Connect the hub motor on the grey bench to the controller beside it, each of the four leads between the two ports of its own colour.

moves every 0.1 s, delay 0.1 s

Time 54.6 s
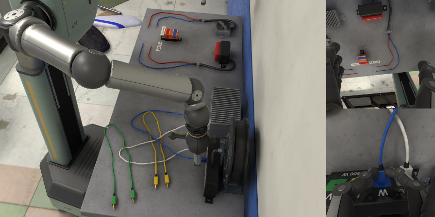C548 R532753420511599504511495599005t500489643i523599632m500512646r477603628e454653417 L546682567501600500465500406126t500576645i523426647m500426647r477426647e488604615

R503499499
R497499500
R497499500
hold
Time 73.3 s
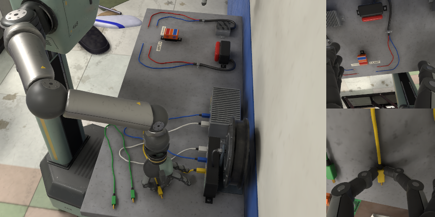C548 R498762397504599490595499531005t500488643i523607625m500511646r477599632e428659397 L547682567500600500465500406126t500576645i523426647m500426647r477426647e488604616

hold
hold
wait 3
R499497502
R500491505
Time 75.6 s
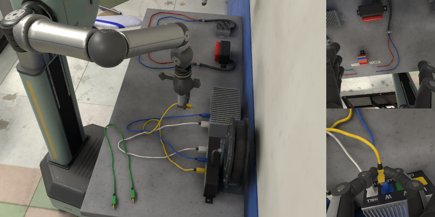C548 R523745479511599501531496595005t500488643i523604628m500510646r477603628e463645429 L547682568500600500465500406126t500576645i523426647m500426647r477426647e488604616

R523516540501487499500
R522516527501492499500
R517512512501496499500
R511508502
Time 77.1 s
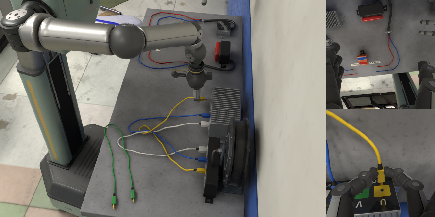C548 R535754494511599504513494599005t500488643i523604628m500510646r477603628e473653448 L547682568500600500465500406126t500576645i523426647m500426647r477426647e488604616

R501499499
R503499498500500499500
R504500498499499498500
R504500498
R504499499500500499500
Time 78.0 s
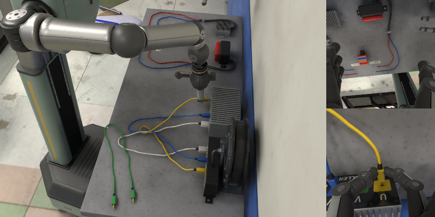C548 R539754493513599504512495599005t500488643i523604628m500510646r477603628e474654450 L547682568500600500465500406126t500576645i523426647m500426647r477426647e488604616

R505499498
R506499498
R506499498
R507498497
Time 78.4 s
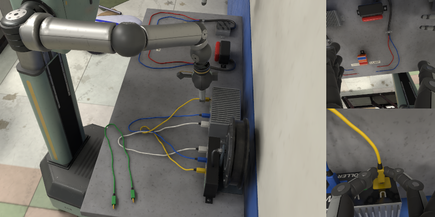C548 R541754493513599504512495599005t500488643i523604628m500511646r477603628e474654451 L547682568500600500465500406126t500576645i523426647m500426647r477426647e488604616

R508498497
R510499496
R510499496
R510498496
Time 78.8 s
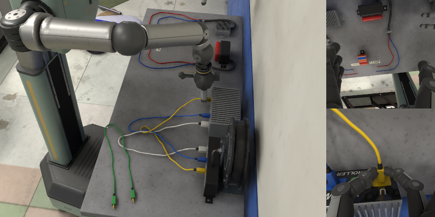C548 R543754493512599504512495599005t500488643i523604628m500511646r477603628e475655453 L546682568501600500465500406126t500576645i523426647m500426647r477426647e488604616

hold
hold
hold
R503499497
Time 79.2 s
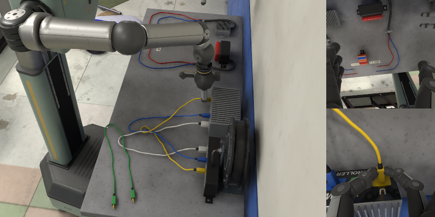C548 R543754493512599504512495599005t500488643i523604628m500511646r477603628e475655454 L546682568501600500465500406126t500576645i523426647m500426647r477426647e488604615

R496499499
R496499499
hold
R497499499
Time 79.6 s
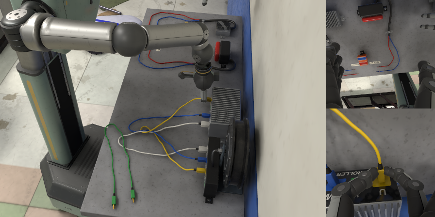C548 R542754493513599504512495599005t500488643i523604628m500511646r477603628e475655452 L547683568500600500465500406126t500576645i523426647m500426647r477426647e488604616

hold
hold
hold
Rt500520489m500467480
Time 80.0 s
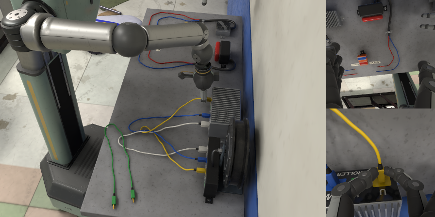C548 R542754493514599504512495599005t500488643i523604628m500511646r477603628e474655451 L547682568500600500465500406126t500576645i523426647m500426647r477426647e488604616

R498499499t500499500m500499500
Rm500499500
Rm500499500
R496495499t500500499m500499500
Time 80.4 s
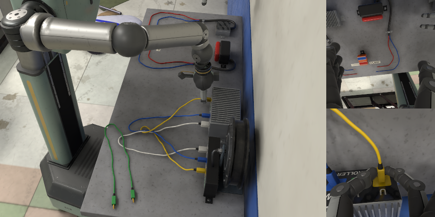C548 R542754493514599504512495599009t500486643i523604628m500513647r477603628e474655451 L547682568500600500465500406126t500576645i523426647m500426647r477426647e488604616

R492491499t500499500m500500499
R484485494500502500500t500496500m500502499
R475481486500504500500m500502498
R469484473500507500500m500504499
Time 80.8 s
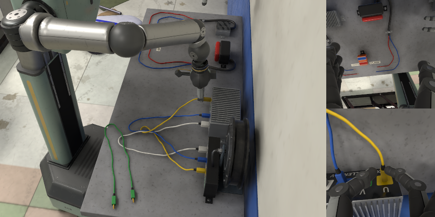C548 R538749491514599503514495599012t500484643i523604628m500514647r477603628e473652448 L547683568500600500465500406126t500576645i523426647m500426647r477426647e488604616

R464491461499511500500t500498501i500499501m500504500r500500501e478490459
R463497455499514500500t500498501e475494458
R463499453500516501500e472497458
R463499453500518501500e471499462
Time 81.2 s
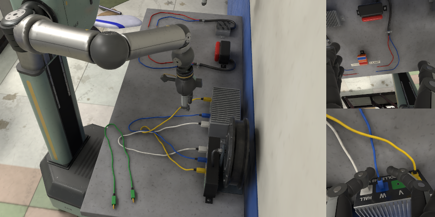C548 R523746474514599500531496595019t500481644i523603629m500518646r477603629e464648430 L547682568500600500465500406126t500576645i523426647m500426647r477426647e488604616

R463498453499519501500t500499501
R463499453499520502500
R463499452499521502500
R463499453499521501500e465500472
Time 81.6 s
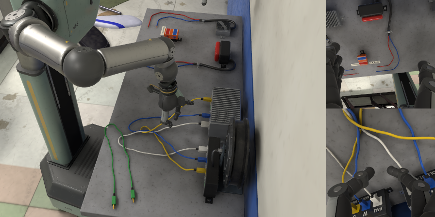C548 R508746453512599496557497582020t500480645i523603629m500518646r477601630e450647413 L547682568500600500465500406126t500576645i523426647m500426647r477426647e488604616

R463499453499521501500e463500474
R464499454500521502500e462502476
R463500453500521502500e460503478
R464499453499521501500
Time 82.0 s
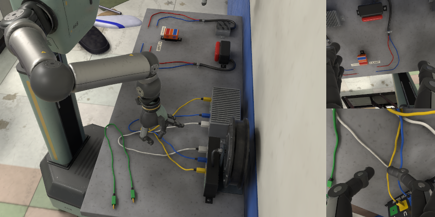C548 R493746433508599492580498560021t500480645i523603629m500518646r477601630e433648401 L547682567500600500465500406126t500576645i523426647m500426647r477426647e488604616

R464499452499521501500
R464499454500519502500
R464499454500517502500
R465502455499516501500
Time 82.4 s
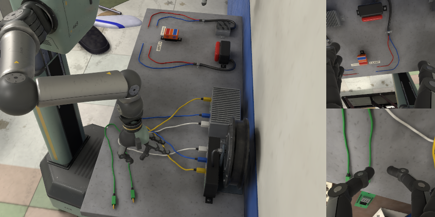C548 R477746411503599490594500533021t500480645i523603629m500518646r477601630e413651392 L547682567500600500465500406126t500576645i523426647m500426647r477426647e488604616

R466506457499514501500e465509494
R472511465500511501500e475506497
R478514473500508501500
R486512484499505500500
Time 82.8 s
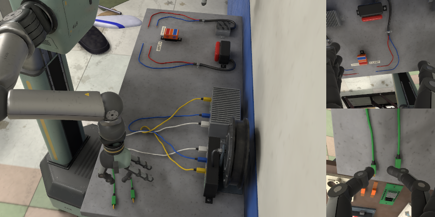C548 R464749394500600490599501514021t500480645i523603629m500518646r477601630e397655389 L547682567500600500465500406126t500576645i523426647m500426647r477426647e488604616

R492509492
R496504497499501500500
hold
R499499501500500500500
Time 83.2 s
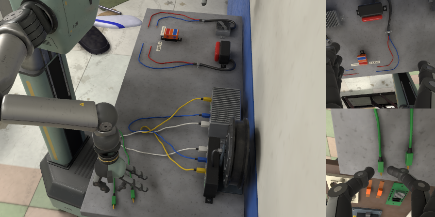C548 R461753390500599489599501511021t500480645i523603629m500518646r477601630e393657389 L547682567500600500465500406126t500576645i523426647m500426647r477426647e488604616

hold
R500499501
R500501500
R500504499500501500500
R500509497500502500500
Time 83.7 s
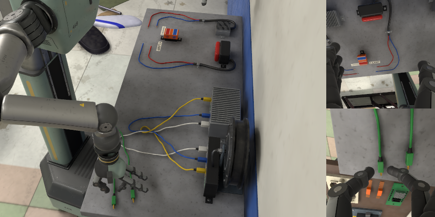C548 R462754390500599489599501511021t500480645i523603629m500518646r477601630e393657389 L547682567500600500465500406126t500576645i523426647m500426647r477426647e488604616

R500513496500502500500
R499516497500502500500
R499515498
R499511500500501499500
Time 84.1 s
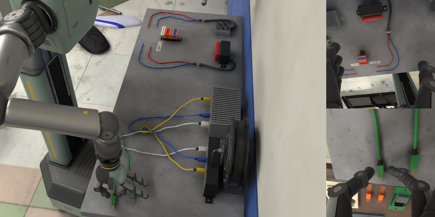C548 R462760388499599490600502508021t500480645i523603629m500518646r477601630e395659389 L547682567500600500465500406126t500576645i523426647m500426647r477426647e488604616

R499507501
hold
hold
Rt500499500
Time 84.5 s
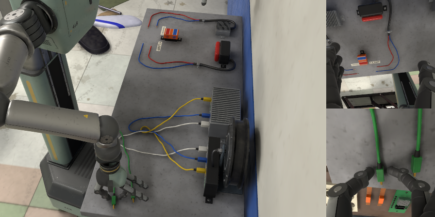C548 R462762388500599490600501507020t500480645i523603629m500519646r477601630e396660389 L547682567500600500465500406126t500576645i523426647m500426647r477426647e488604616

Rm500500501
Rt500501500m500499501r500501499
R499501501t500504500m500496500
Rm500496500
Rt500505500m500496500
Rt500505500m500496500
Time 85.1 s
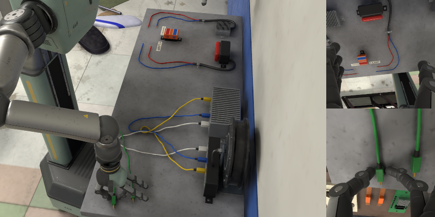C548 R462762388500599490600501507015t500482645i523603629m500515646r477601631e396660389 L547682567500600500465500406126t500576645i523426647m500426647r477426647e488604616

Rm500496500
Rt500505500m500496500
Rt500501500m500500501
Rt500516493i500497503m500477489r500500499
Rt500531481i500494505m500458469r500497502
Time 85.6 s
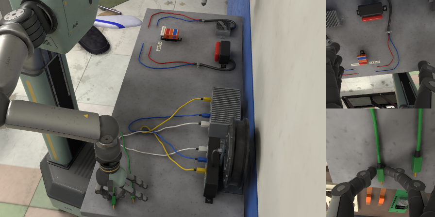C548 R462762388500599490600501507011t500484645i523603629m500513647r477601631e396660389 L547682567500600500465500406126t500576645i523426647m500426647r477426647e488604616

Rt500540471i500494505m500449451r500495504
Ri500494505m500450452r500495504
Rt500538473i500494505r500496503
Ri500493505m500449453r500497502
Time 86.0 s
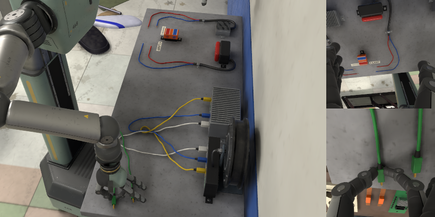C548 R462762388500599490600501507005t500487643i523597634m500510645r477593637e396660389 L547682567500600500465500406126t500576645i523426647m500426647r477426647e488604616

Rt500537474i500493505
hold
Ri500495503r500501499
hold
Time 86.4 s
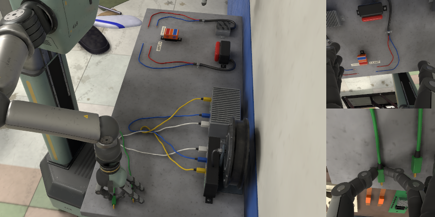C548 R462762388500599490600501507005t500488643i523590639m500510645r477587641e396660389 L547682567500600500465500406126t500576645i523426647m500426647r477426647e488604616

hold
Ri500514489r500509493
Ri500518487
hold
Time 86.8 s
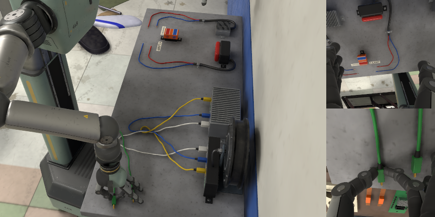C548 R462762388500599490600501507005t500488643i523588640m500510645r477586642e396660389 L547682567500600500465500406126t500576645i523426647m500426647r477426647e488604616

Rr500509493
Rr500509493
Rr500509493
Rr500509493
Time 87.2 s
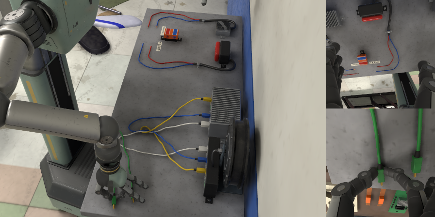C548 R462762388500599490600501507005t500488643i523603629m500510645r477592638e396660389 L547682567500600500465500406126t500576645i523426647m500426647r477426647e488604616

hold
hold
R501495502
R503489505
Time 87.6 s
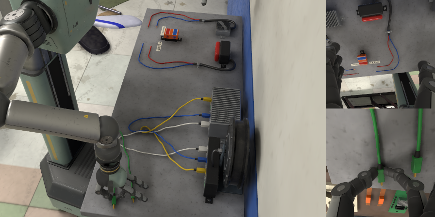C548 R462762388500599490600501507005t500488643i523603628m500510645r477600632e396660389 L547682567500600500465500406126t500576645i523426647m500426647r477426647e488604616

R511480513
R520474522500499500500
R529471532500495500500e533484505
R535470539500491500500e540480508
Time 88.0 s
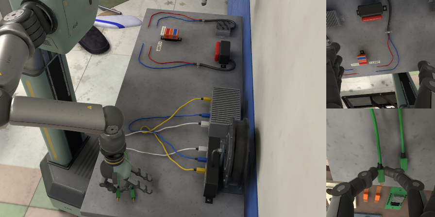C548 R467755393500599490600501508005t500488643i523603628m500511645r477600631e399657389 L547682567500600500465500406126t500576645i523426647m500426647r477426647e488604616

R539471541500487500500e541479510
R540473543500482499500e544476515
R539475543501479499500e542474518
R538476544501477499500
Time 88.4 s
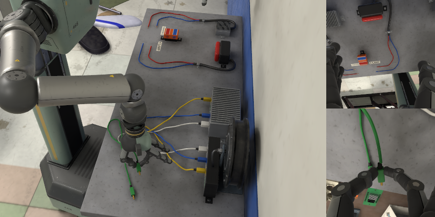C548 R483743410503599490596500527005t500488643i523603628m500510645r477600631e416648394 L547682567500600500465500406126t500576645i523426647m500426647r477426647e488604616

R538480546501476499500
R537485548501475499500
R537490550501474498500e540491526
R536495552501473498500e540492529
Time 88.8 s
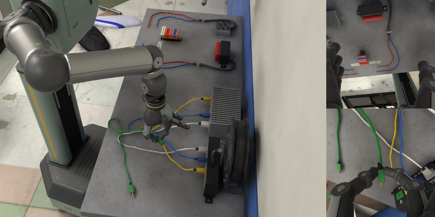C548 R499735430507599492581499559005t500488643i523603628m500510645r477600631e433641403 L547682567500600500465500406126t500576645i523426647m500426647r477426647e488604616

R533502553501473499500e539498530
R529509555502474499500e538504531
R526516555502476499500e536507532
R524520553501477499500e535515532
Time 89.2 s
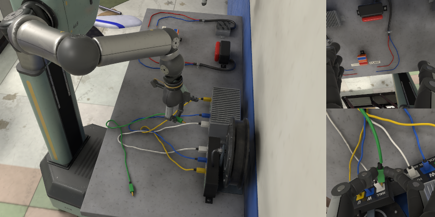C548 R514736454510599498551497586005t500488643i523603628m500510645r477600631e449639416 L547682568500600500465500406126t500576645i523426647m500426647r477426647e488604616

R523524551501479499500
R524525547502482499500
R525524537501487499500
R524522526501491499500
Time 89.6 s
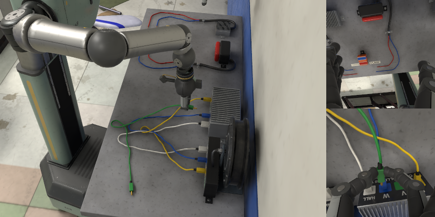C548 R525746477510599502522495597005t500488643i523603628m500510645r477600631e464646431 L547682568500600500465500406126t500576645i523426647m500426647r477426647e488604616

R518516512501495499500
R512510502
R505504498
hold
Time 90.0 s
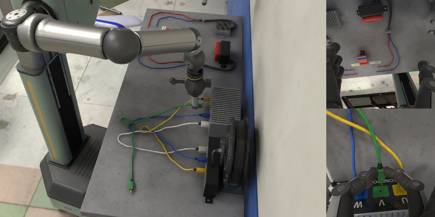C548 R534754484510599504513494599005t500488643i523603628m500510645r477600631e470653441 L547682568500600500465500406126t500576645i523426647m500426647r477426647e488604616

hold
hold
hold
R501499499500501499500
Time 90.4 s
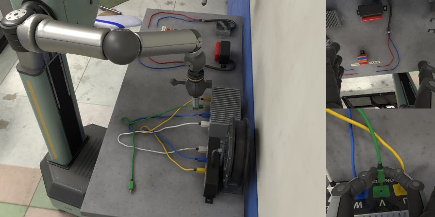C548 R534754484511599504513494599005t500488643i523603628m500510645r477600631e470653441 L547682568500600500465500406126t500576645i523426647m500426647r477426647e488604616

R503499498
R504498497
R504498497499500499500
R504499498
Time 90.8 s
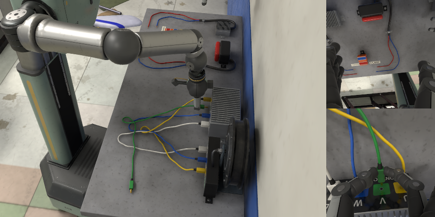C548 R536754483511599504514494599005t500488643i523603628m500510645r477600631e470653441 L547682568500600500465500406126t500576645i523426647m500426647r477426647e488604616

R504499499
R504499499
R504499498
R504499498
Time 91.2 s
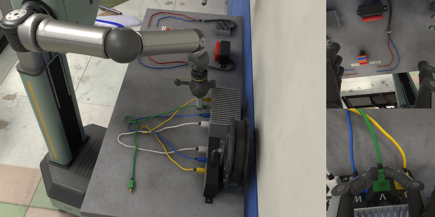C548 R538754483512599503514495599005t500488643i523603628m500510645r477600631e471653443 L547682568500600500465500406126t500576645i523426647m500426647r477426647e488604616

R505499498
R507499498
R507499498
R507499497
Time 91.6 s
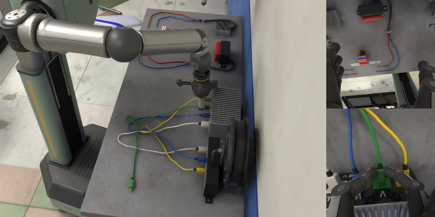C548 R540754482512599503513495599005t500488643i523603628m500510645r477600631e472653444 L547682568501600500465500406126t500576645i523426647m500426647r477426647e488604616

R509499497
R510499497
R511499497
R510498496r500503496
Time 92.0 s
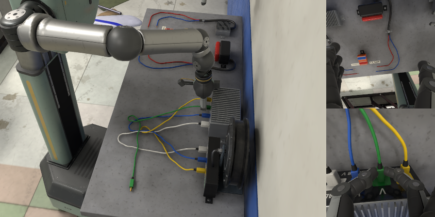C548 R541754482511599503513495599005t500488643i523603628m500511645r477601631e472654446 L546682568501600500465500406126t500576645i523426647m500426647r477426647e488604616

R511498496500501498500r500504495
Rr500505495
Rr500505495
hold
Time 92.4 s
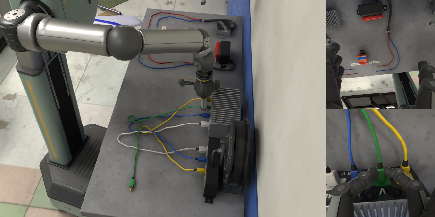C548 R541754482511599504513495599005t500488643i523603628m500511645r477602629e473654447 L546682568501600500465500406126t500576645i523426647m500426647r477426647e488604615

R509498496
R504499498
R497499499
R496499500
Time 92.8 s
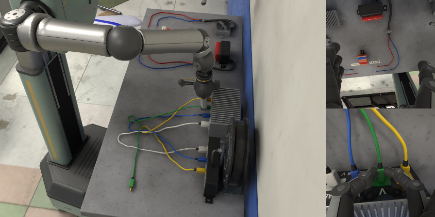C548 R541754482511599503514495599005t500488643i523603628m500511645r477604627e473654446 L546682568501600500465500406126t500576645i523426647m500426647r477426647e488604615

hold
hold
Rt500531481m500455465r500500499
R498500499t500513494m500479490r500500501
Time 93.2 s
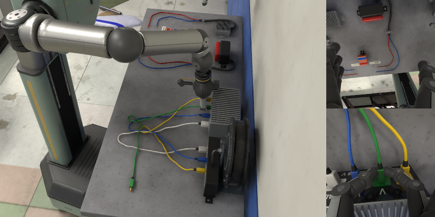C548 R541754482513599503514495599005t500488643i523603628m500511645r477604627e472654444 L547683568500600500465500406126t500576645i523426647m500426647r477426647e488604616

Rt500499500m500499500r500501499
R498499500m500499500r500502498
R495495500t500499500m500500499r500501499e500494502
R491490499m500500499e497491496
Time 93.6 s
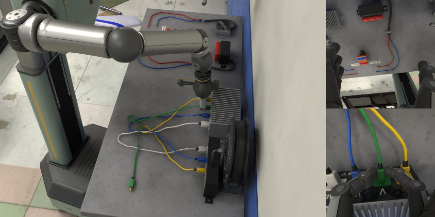C548 R541753482513599503514495599009t500486644i523603628m500513646r477604628e472654444 L547682568500600500465500406126t500576645i523426647m500426647r477426647e488604616

R482483492500503500500t500498499m500501499
R472481483500508500500t500497500m500502500
R465486470500514500500m500504501
R460492458499520500500t500497501i500499501m500504501r500499501
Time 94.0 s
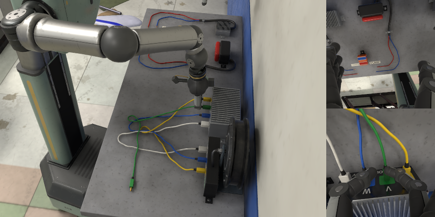C548 R534748479513599503519495598012t500484643i523603628m500514646r477604628e468649437 L547682568500600500465500406126t500576645i523426647m500426647r477426647e488604616

R459497453499524501500t500497501e471498460
R459499451499528501500m500502500e469498463
R459499451499530502500t500498501r500499501e468499466
R459499453499531502500e467502468
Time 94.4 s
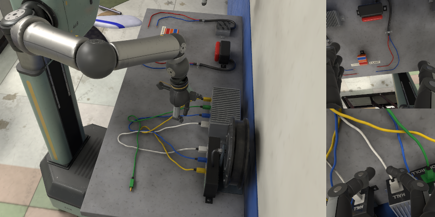C548 R517746459513599497552496585018t500481644i523603629m500517647r477603628e455647418 L547682567500600500465500406126t500576645i523426647m500426647r477426647e488604616

R458499451499532502500e465502470
R459499451499532502500e464501473
R460499452499532502500e464493478
R460500452499531501500e463495480
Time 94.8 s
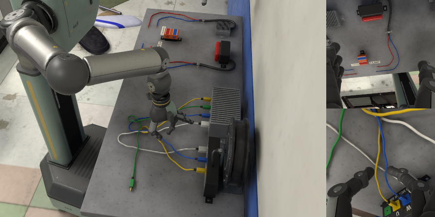C548 R500746438507599491585498552020t500480645i523602629m500518646r477603629e439647405 L547682568500600500465500406126t500576645i523426647m500426647r477426647e488604616

R460501453500528501500e460502480
R461505455500524502500
R466511460500519502500
R474515470500514501500
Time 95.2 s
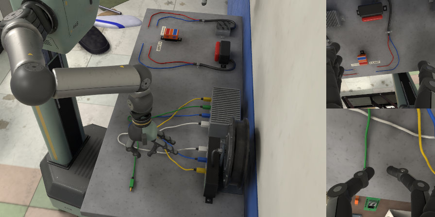C548 R483747417501599490599500512020t500480645i523602629m500518646r477603629e421647395 L547682567500600500465500406126t500576645i523426647m500426647r477426647e488604616

R483514481499509500500
R491510491499504500500
R496504497
R498501500
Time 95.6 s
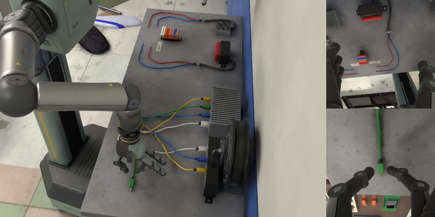C548 R475753407499599489600500498020t500480645i523602629m500518646r477603629e413652392 L547682567500600500465500406126t500576645i523426647m500426647r477426647e488604616

R499499501
hold
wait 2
R500499502
hold
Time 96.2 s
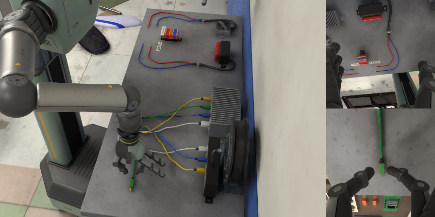C548 R475753407499599489600501497020t500480645i523602629m500518646r477603629e413652392 L547682567500600500465500406126t500576645i523426647m500426647r477426647e488604616

R500499502
hold
hold
hold
R499501499500501500500
